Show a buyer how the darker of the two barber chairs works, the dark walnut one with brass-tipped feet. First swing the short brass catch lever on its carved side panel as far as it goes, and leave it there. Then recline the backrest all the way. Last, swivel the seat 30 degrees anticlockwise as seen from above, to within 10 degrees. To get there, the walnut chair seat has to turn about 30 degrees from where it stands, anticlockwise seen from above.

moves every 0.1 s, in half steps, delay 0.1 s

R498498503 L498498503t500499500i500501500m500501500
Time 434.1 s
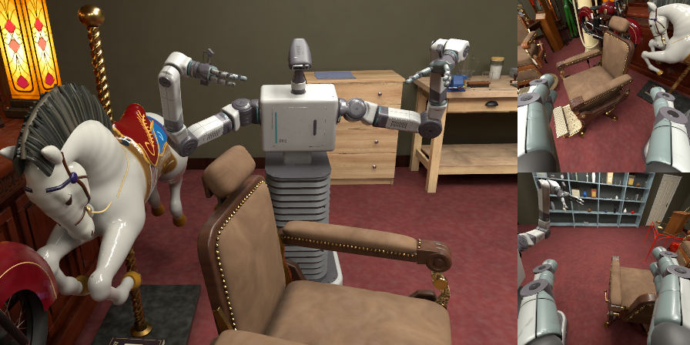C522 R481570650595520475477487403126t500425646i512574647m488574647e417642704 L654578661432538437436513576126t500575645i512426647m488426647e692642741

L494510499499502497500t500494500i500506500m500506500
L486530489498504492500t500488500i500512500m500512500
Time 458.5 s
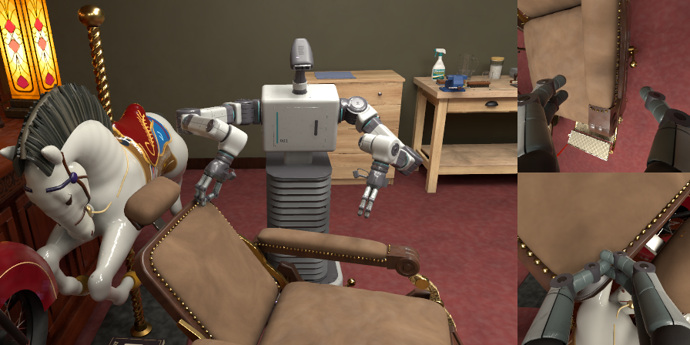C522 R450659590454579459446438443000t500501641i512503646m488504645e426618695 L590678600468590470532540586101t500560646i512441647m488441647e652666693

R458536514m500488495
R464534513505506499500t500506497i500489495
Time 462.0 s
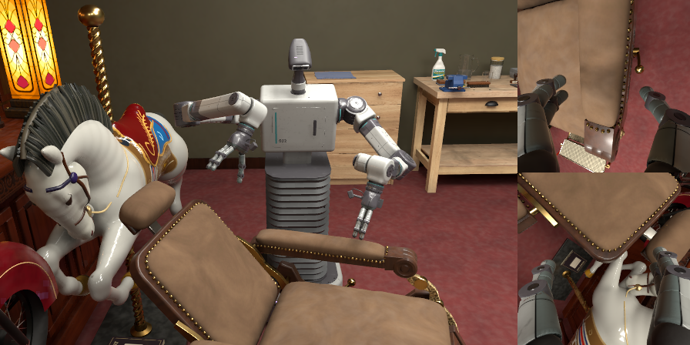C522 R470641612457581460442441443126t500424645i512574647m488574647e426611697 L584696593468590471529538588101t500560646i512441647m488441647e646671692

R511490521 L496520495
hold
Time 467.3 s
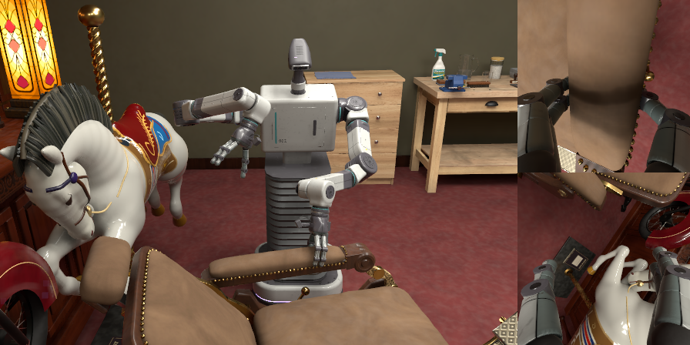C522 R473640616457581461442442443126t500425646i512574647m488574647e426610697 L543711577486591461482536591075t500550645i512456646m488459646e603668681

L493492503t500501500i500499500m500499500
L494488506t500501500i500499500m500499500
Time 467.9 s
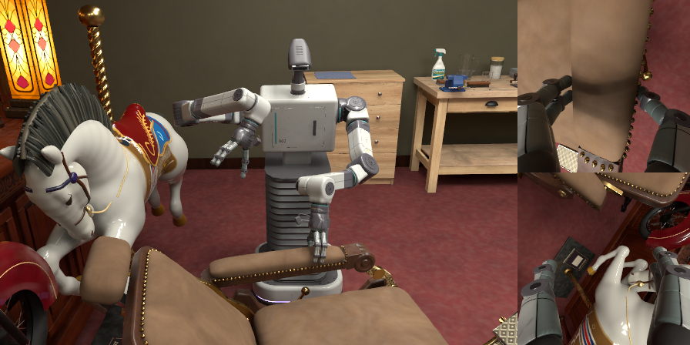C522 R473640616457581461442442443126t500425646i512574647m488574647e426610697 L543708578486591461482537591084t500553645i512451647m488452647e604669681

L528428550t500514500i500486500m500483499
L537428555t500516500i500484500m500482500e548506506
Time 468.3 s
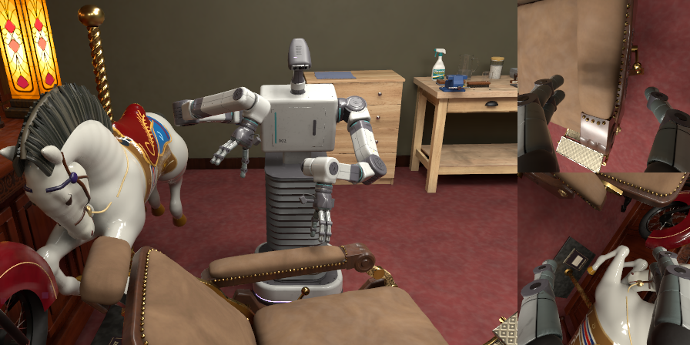C522 R473639616457581461442442443126t500425646i512574647m488574647e426610697 L549692589486590459482538591118t500570645i512436647m488434647e613672683

L547448561t500503501i500493500
L544456555t500501500
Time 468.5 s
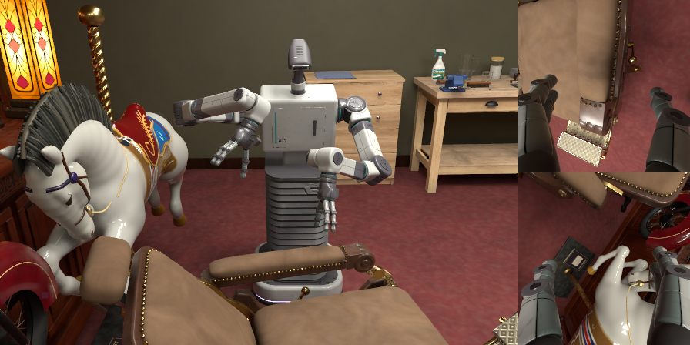C522 R473640616457581461442442443126t500425646i512574647m488574647e426610697 L553686596486590459482538591126t500574645i512429647m488426647e619673684

L535468542
L525476532
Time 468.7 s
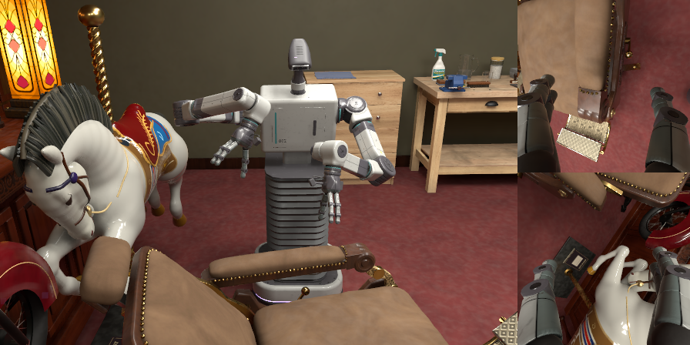C522 R473640616457581461442442443126t500425646i512574647m488574647e426610697 L557682601486590459482538591126t500575646i512426647m488426647e623675686

L515486518
L506496509
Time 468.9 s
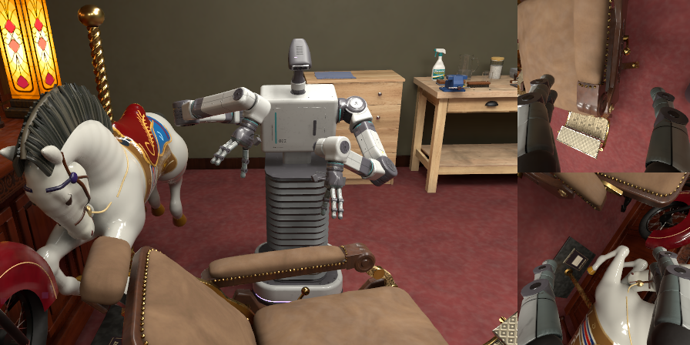C522 R473640616457581461442442443126t500425646i512574647m488574647e426610697 L560680603486590459482538591126t500575645i512426647m488426647e626675687

hold
hold
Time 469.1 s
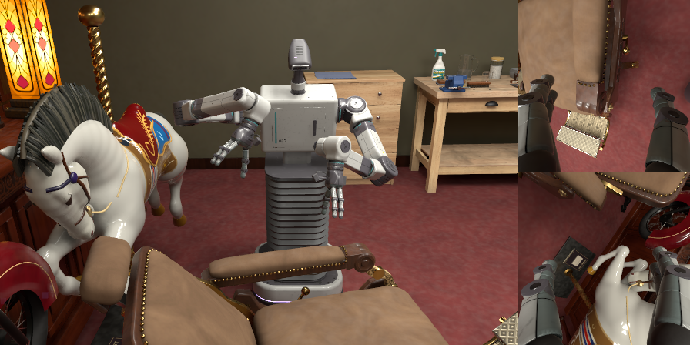C522 R473640616457581461442442443126t500425646i512574647m488574647e426610697 L560680604486590460482538591126t500575645i512426647m488426647e626675687

hold
hold
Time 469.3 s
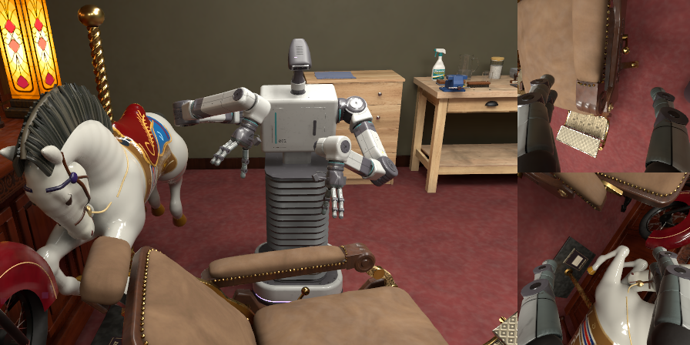C522 R473640616457581461442442443126t500425646i512574647m488574647e426610697 L560680604486590460482538591126t500575645i512426647m488426647e626675687

hold
hold
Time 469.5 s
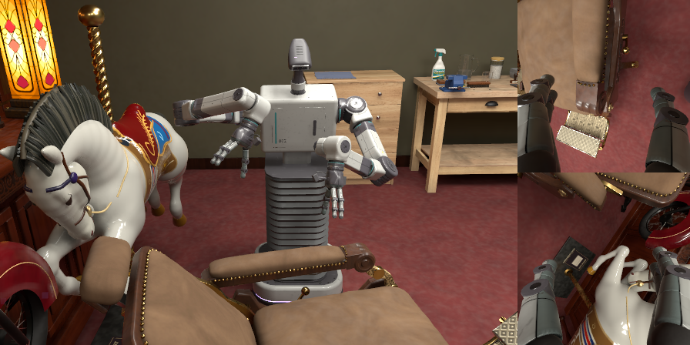C522 R473640616457581461442442443126t500425646i512574647m488574647e426610697 L560680604486590460482538591126t500575645i512426647m488426647e626675687

hold
hold
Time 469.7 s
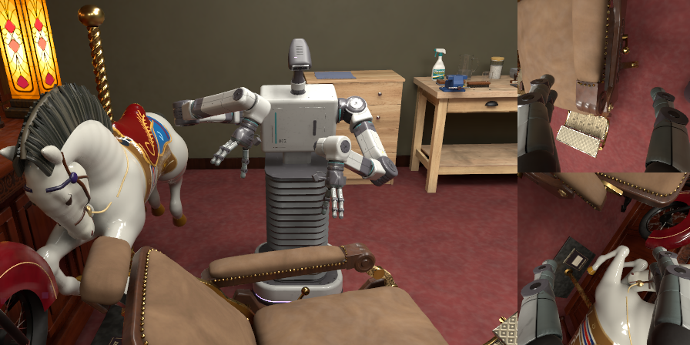C522 R473640616457581461442442443126t500425646i512574647m488574647e426610697 L560680604486590460482538591126t500575645i512426647m488426647e626675687

done
